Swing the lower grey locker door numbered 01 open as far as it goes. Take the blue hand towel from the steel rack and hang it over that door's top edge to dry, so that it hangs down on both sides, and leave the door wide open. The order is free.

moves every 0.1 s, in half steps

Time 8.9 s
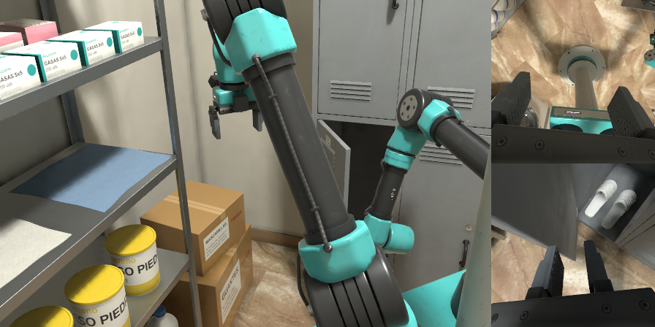C526 R586736576468566567590500543028 L493607518500600499593500536094

R444480557498484499500
R426482532
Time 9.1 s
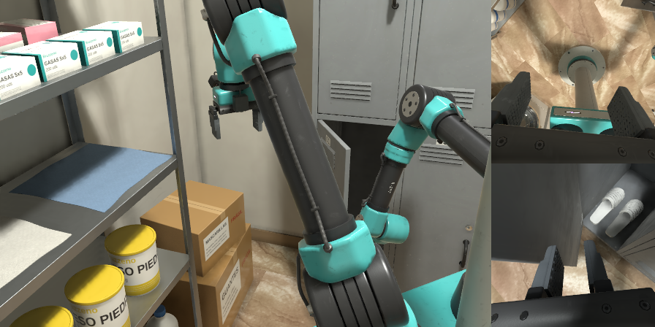C526 R581733583464567565587500549028 L493607518500600499593500536094

R413490508500502500500
R411496495500506500500
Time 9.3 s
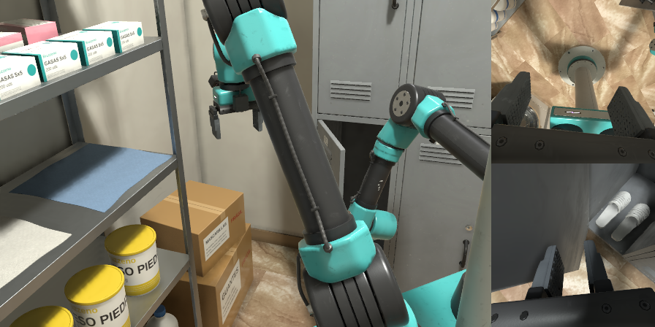C526 R572732584464567565587500549028 L493607518500600499593500536094

R410498492500508500500
R409500499500510500500
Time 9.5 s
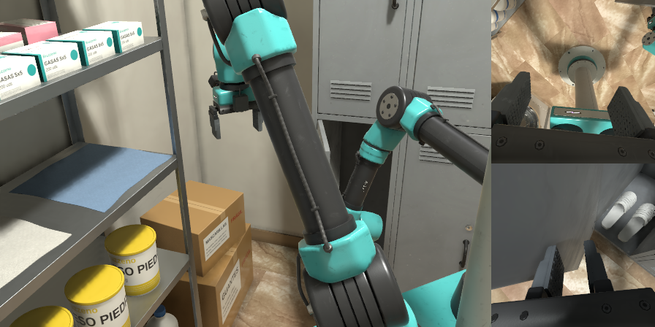C526 R562732583466567566589500546028 L493607518500600499593500536094

R411500507500510500500
R415500513500510500500
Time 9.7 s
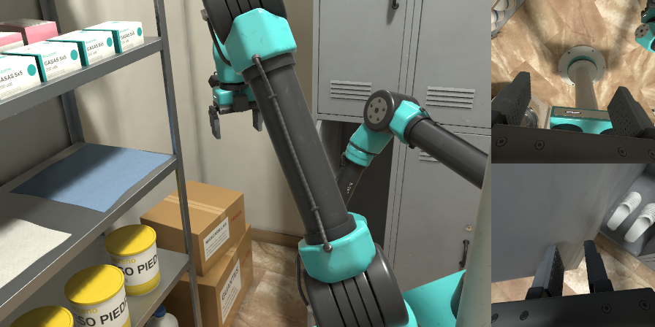C526 R552732584469567567590500543028 L493607518500600499593500536094

R424498518499508502500
R434500520499506502500
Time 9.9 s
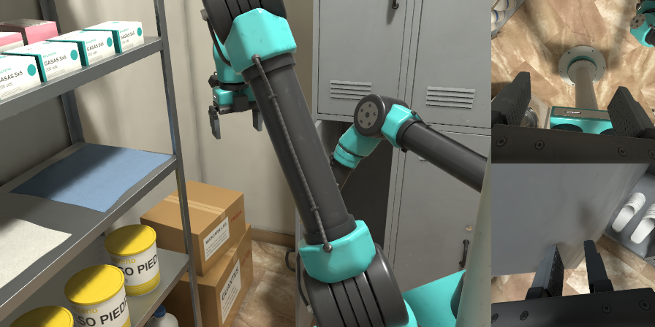C526 R544732585471567568592500540028 L493607518500600499593500536094

R446500522500506500500
R454500519500504500500
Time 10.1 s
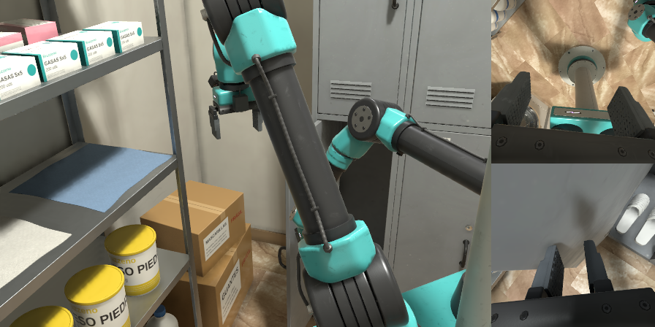C526 R538732588472567569593500538028 L493607518500600499593500536094

R466498519500504500500
R478500513
